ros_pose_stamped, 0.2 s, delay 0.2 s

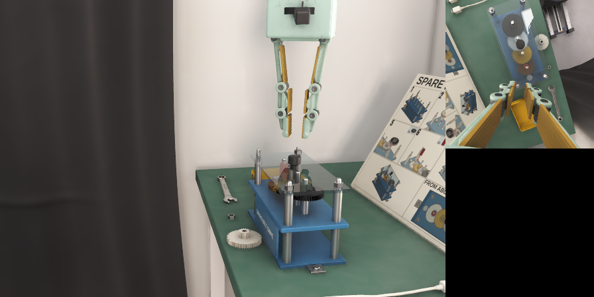R 706 -647 187, 0 1 -100, 46 89 1, 24. Base. Camera -143 -348 370, 95 -17 -25, -18 -98 0
pose: {position: {x: 0.7062, y: -0.6468, z: 0.1867}, orientation: {x: -0.238, y: -0.971, z: -0.006, w: 0.003}}
gripper: {position: 0.0243}
base: {forward: 0.0000, left: 0.0000, turn_left: 0.000}

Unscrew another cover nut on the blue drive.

pose: {position: {x: 0.7067, y: -0.6513, z: 0.1539}, orientation: {x: -0.268, y: -0.963, z: -0.001, w: -0.001}}
base: {forward: 0.0001, left: -0.0001, turn_left: 0.000}
